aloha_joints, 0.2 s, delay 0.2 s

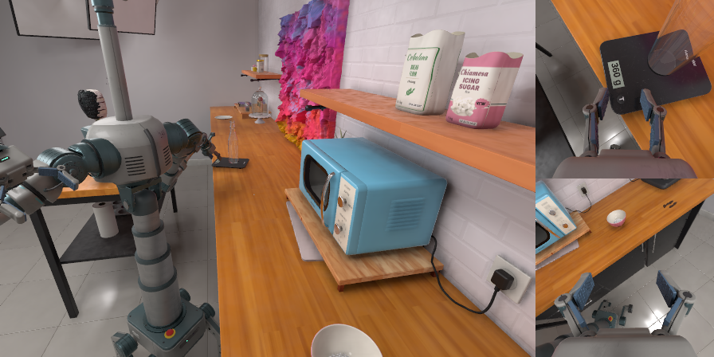R joints 0 65 64 144 -80 97 36, 301 -363 372, 78 26 -57, 20 -96 -18, 96. L joints -34 -2 112 120 -145 84 8, -228 660 64, -11 65 -75, 99 17 0, 52. Torso joints 415. Base. Camera 906 -536 633, -48 78 -40, 85 53 1
[-0.600, -0.043, 1.952, 2.094, -2.530, 1.464, 0.140, 0.54, 0.007, 1.142, 1.113, 2.507, -1.399, 1.688, 0.630, 1.00, 0.415, 0.000, 0.000, 0.000]

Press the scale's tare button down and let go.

[-0.586, -0.051, 1.937, 2.072, -2.547, 1.430, 0.127, 0.54, 0.007, 1.141, 1.113, 2.508, -1.399, 1.688, 0.630, 1.00, 0.416, 0.000, 0.000, 0.000]
